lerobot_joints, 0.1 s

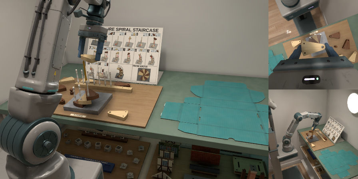R joints 20 24 27 86 -1 94 26, 495 29 232, -39 12 -91, 32 95 -1, 81. Torso joints 472. Camera -319 -362 511, 87 22 -44, 23 -97 -3
{"j1.pos": 19.7, "j2.pos": 24.0, "j3.pos": 27.4, "j4.pos": 86.3, "j5.pos": -0.7, "j6.pos": 94.2, "j7.pos": 26.3, "grip.pos": 73, "t1.pos": 472.0}

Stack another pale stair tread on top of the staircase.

{"j1.pos": 19.8, "j2.pos": 23.9, "j3.pos": 27.4, "j4.pos": 87.8, "j5.pos": -0.6, "j6.pos": 92.8, "j7.pos": 26.2, "grip.pos": 64, "t1.pos": 472.0}
